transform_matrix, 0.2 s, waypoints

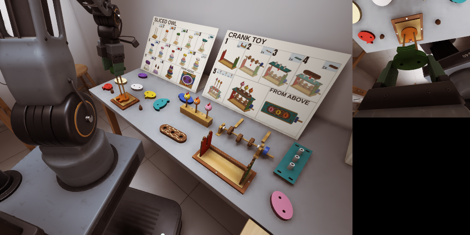R 419 121 917, -16 7 -99, -43 -90 0, 69. Base. Camera -122 -317 1227, 71 23 -67, 29 -96 -2
matrix: 0.889 -0.431 -0.156 0.419 -0.425 -0.902 0.070 0.121 -0.171 0.004 -0.985 0.917; gripper: 0.069
base: 0.000 0.000 0.000

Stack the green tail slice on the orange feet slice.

matrix: 0.888 -0.431 -0.157 0.418 -0.426 -0.902 0.070 0.121 -0.172 0.004 -0.985 0.912; gripper: 0.067
